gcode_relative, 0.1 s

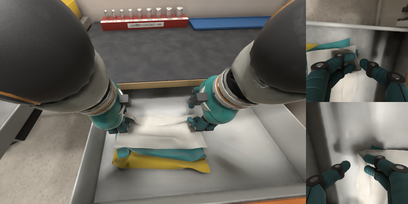R 313 -134 766, 28 -1 -96, -96 0 -28, 24, tips 0 -21 146, 12 20 147, -12 21 147. L 316 70 768, 27 0 -96, 96 1 27, 8, tips 0 13 145, 12 -11 146, -12 -12 146. Base. Head -4 56. Camera 179 -5 1030, 56 -4 -83, -7 -100 0

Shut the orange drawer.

T1 G91 G1 X0.9 Y0.0 Z2.1 A0.0 B-0.5 C0.0 S23.9
T2 G91 G1 X0.0 Y0.0 Z1.0 A-0.1 B-0.5 C0.0 S8.3
